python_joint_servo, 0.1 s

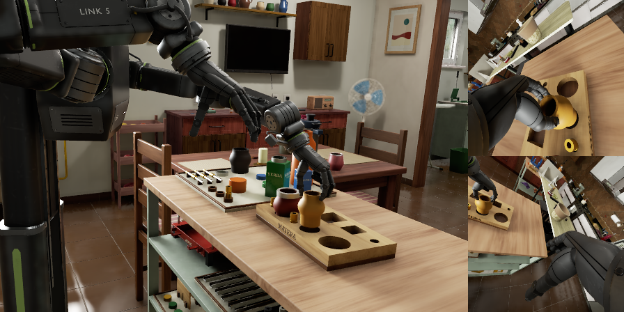R joints 68 113 -52 132 87 -66 37, 361 -422 318, 0 0 -100, 98 -18 0, 81, tips 13 -10 103, 18 89 104, 3 90 105, -11 90 102, -24 88 86. L joints 82 -5 -95 57 64 -50 36, 603 -156 130, 0 0 -100, -82 58 0, 37, tips 13 -14 104, 20 -64 105, 5 -64 105, -8 -35 47, -18 -35 43. Torso joints 798. Base. Camera 307 -1086 426, 11 97 -21, 99 -10 4
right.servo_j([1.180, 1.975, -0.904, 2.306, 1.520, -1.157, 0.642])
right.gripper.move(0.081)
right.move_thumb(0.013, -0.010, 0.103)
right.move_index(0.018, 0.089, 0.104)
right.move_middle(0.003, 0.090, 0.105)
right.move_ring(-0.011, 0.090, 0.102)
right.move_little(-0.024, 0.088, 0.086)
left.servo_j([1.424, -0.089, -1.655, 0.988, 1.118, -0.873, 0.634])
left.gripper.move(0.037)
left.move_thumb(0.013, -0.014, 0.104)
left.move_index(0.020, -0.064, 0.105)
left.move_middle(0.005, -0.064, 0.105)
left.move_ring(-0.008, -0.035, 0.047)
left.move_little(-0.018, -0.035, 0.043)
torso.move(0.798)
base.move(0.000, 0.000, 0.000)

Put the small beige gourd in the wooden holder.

left.servo_j([1.422, -0.088, -1.656, 0.988, 1.117, -0.871, 0.633])
left.gripper.move(0.022)
left.move_thumb(0.015, -0.034, 0.100)
left.move_index(0.019, -0.055, 0.104)
left.move_middle(0.005, -0.056, 0.103)
left.move_ring(-0.009, -0.035, 0.047)
left.move_little(-0.018, -0.034, 0.043)
